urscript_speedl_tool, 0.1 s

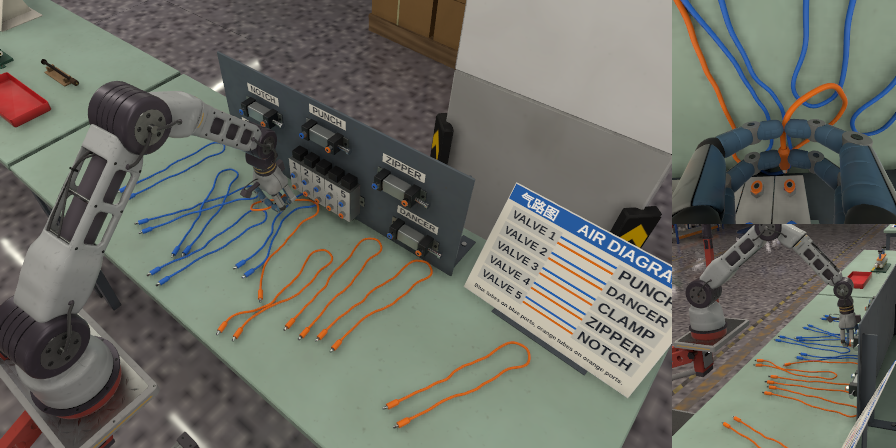R -185 1043 1019, 10 99 11, -74 0 67, 1, tips 18 -8 130, 18 9 131, -18 11 132, -18 -11 131. Base. Camera 1089, -2 74 67, 100 2 0

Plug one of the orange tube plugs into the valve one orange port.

speedl(in_tool([-0.014, 0.000, 0.003, -0.01, 0.00, -0.09]), a=5)
rq_move(255)
set_thumb([0.000, 0.000, 0.000])
set_index([0.000, 0.000, 0.000])
set_middle([0.000, 0.000, 0.000])
set_ring([0.000, 0.000, 0.000])
set_base([0.000, 0.000, 0.00])
